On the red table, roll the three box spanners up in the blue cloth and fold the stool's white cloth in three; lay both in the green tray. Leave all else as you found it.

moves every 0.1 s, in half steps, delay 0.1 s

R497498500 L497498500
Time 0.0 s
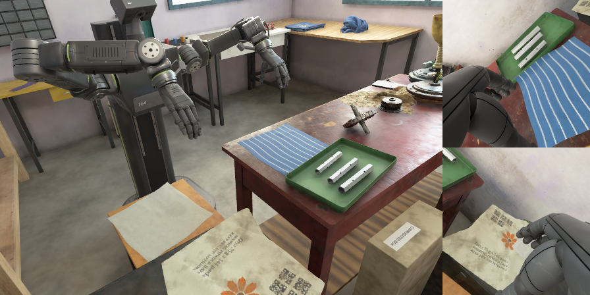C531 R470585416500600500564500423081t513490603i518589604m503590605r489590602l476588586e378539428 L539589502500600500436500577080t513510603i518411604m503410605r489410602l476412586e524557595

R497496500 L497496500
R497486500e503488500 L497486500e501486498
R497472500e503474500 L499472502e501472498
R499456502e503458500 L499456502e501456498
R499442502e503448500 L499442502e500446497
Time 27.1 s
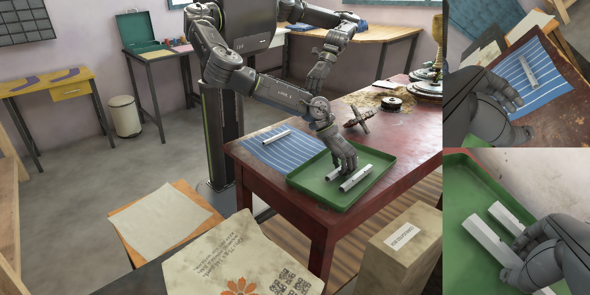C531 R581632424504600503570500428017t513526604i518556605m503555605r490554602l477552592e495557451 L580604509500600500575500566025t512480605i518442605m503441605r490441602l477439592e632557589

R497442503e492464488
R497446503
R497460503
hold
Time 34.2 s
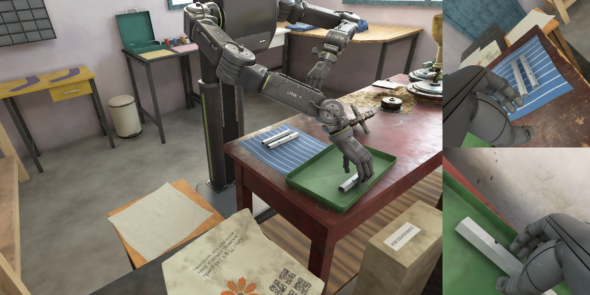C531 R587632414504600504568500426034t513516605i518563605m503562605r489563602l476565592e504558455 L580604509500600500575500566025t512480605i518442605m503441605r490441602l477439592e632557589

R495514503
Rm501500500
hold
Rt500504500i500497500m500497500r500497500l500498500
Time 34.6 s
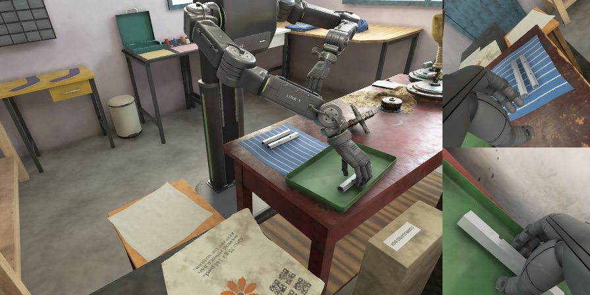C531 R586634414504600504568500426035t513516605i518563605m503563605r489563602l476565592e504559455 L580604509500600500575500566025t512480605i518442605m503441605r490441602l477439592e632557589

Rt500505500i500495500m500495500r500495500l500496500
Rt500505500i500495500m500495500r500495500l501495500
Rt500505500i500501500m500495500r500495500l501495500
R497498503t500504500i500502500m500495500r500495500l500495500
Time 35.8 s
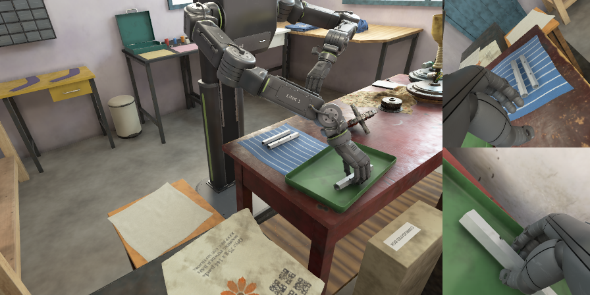C531 R587634414504600504568500426019t514525604i518558605m503555605r489553602l477554592e504559455 L580604509500600500575500566025t512480605i518442605m503441605r490441602l477439592e632557589

R496450502
R496442502e486464483
R496442502
R496452502
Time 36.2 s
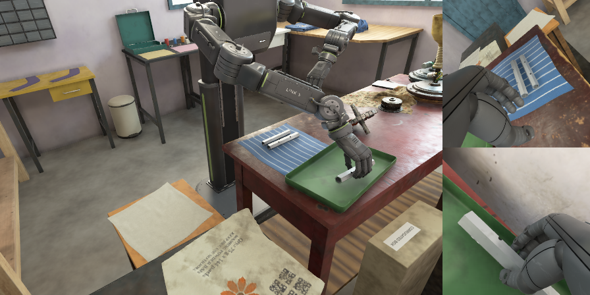C531 R586626414504600503568500426018t514525604i518558605m503554605r489553602l477553592e502554452 L580604509500600500575500566025t512480605i518442605m503441605r490441602l477439592e632557589

R497466503
hold
hold
hold
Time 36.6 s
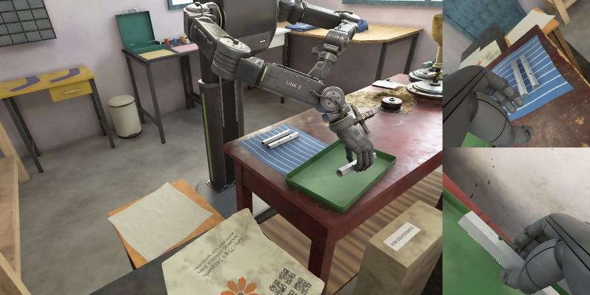C531 R586622414504600503568500426018t514525604i518558605m503554605r489553602l477553592e501552451 L580604509500600500575500566025t512480605i518442605m503441605r490441602l477439592e632557589

hold
R486486520
R471476541
R451470571
R433472595e420480475
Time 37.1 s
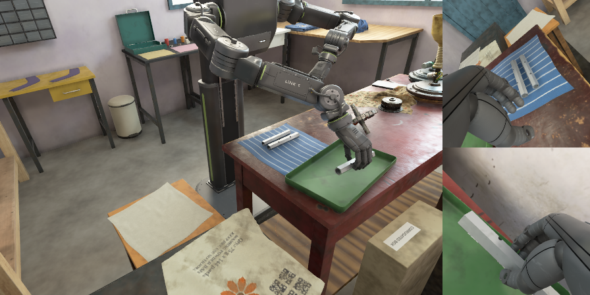C531 R584621418504600503568500426018t514525604i518558605m503555605r489553602l477553592e496550449 L580604509500600500575500566025t512480605i518442605m503441605r490441602l477439592e632557589

R421482614e414484478
R413492623t498508498e416496485
R411500626e420504490
R409504627e433510496
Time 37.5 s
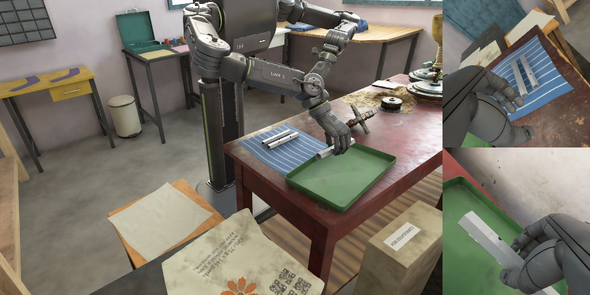C531 R571618437504600503567499426018t513525604i518557605m503554605r489553602l477553592e482548446 L580604509500600500575500566025t512480605i518442605m503441605r490441602l477439592e632557589

R411506629e438516500
R409508627e448518503
R416514620e456522505
R423524608
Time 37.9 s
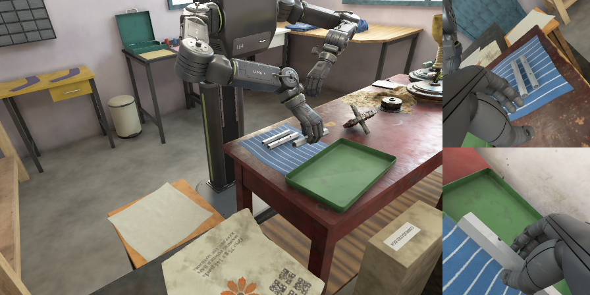C531 R560619454505600503568499426018t512525604i518557605m503555605r489553602l477553592e473551446 L580604509500600500575500566025t512480605i518442605m503441605r490441602l477439592e632557589

R445544579
R465562549
R482564524
R494556510
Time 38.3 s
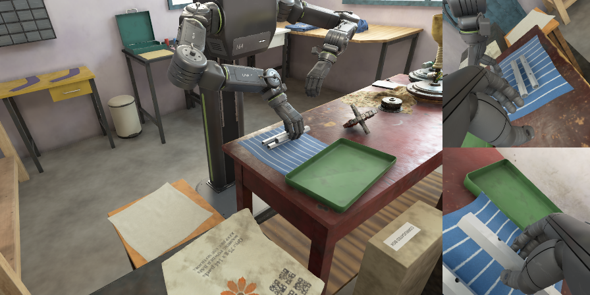C531 R551626465504600503568499426018t512525604i518557605m503555605r489553602l477553592e470557448 L580604509500600500575500566025t512480605i518442605m503441605r490441602l477439592e632557588

R496542505
R499534502t500506499i500497500e509514505
R499522502t500502500i500499500m500499500r500499500
Rt500499500i500501500m500501500r500501500l500501500
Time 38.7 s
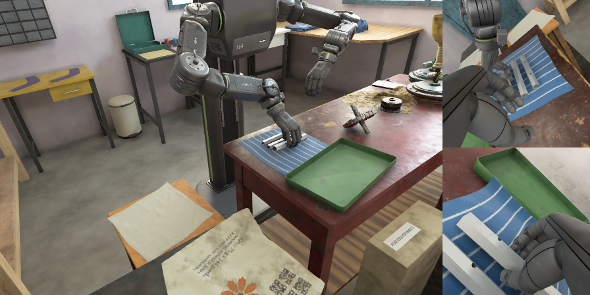C531 R551634466504600504568500426019t513524605i518557605m503555605r489553602l477553592e471560449 L580604509500600500575500566025t512480605i518442605m503441605r490441602l477439592e632557588

Ri500502500m500502500r500502500l500502500
Rt500499500i500502500m500502500r500502500l500503500
Rt500498500i500503500m500503500r500503500l500503500
Rl500503500
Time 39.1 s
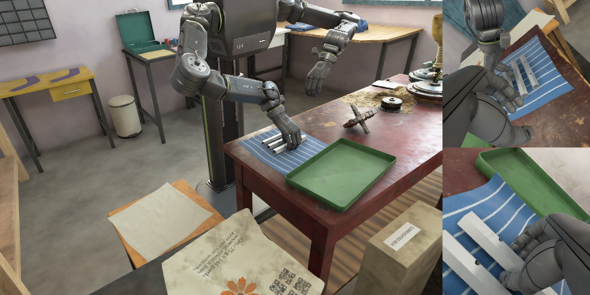C531 R551634466504600504568500426023t513522605i518560605m503557605r489556602l477556592e471561449 L580604509500600500575500566025t512480605i518442605m503441605r490441602l477439592e632557588

Ri500500499
Rt500497500i500498500m500502500r500503500l500503500
hold
hold
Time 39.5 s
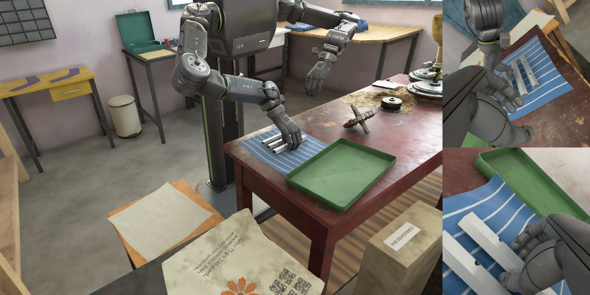C531 R551634466504600504568500426026t512521604i518560605m503559605r489559602l477559592e471560449 L580604509500600500575500566025t512480605i518442605m503441605r490441602l477439592e632557588

hold
hold
hold
R499476502t500498500 L494502501
R496452502500498500500t500499500m500499500r501499500l500501500 L489506501
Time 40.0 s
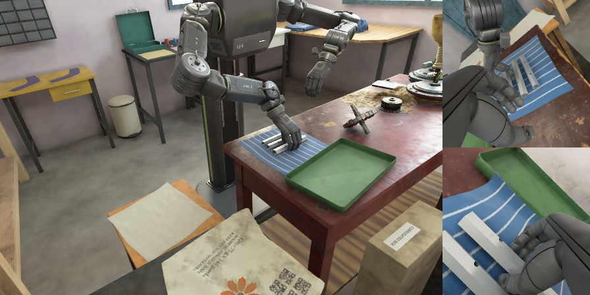C531 R551634466504600504568500426027t512520604i518559605m503560605r489560602l477560592e471560449 L580604509500600500575500566025t512480605i518442605m503441605r490441602l477439592e632557588

R492428504500494500500t501500500 L483512502
R484420507500488500500t500501500e473448485 L477516502
R470436514497476500500 L473520501
R458462519497464500500 L469524500
